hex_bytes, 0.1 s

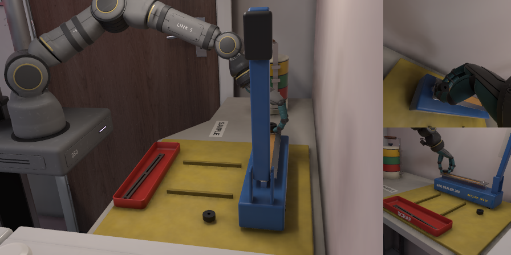R 168 378 885, -1 100 1, 79 2 -62, 22, tips 16 22 104, 18 57 105, 3 57 104. Base. Camera 491, -3 39 92, 100 7 0

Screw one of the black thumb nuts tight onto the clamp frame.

8077FE7FC8047F7556AB17F57D980480081F80180081B7FE800800800
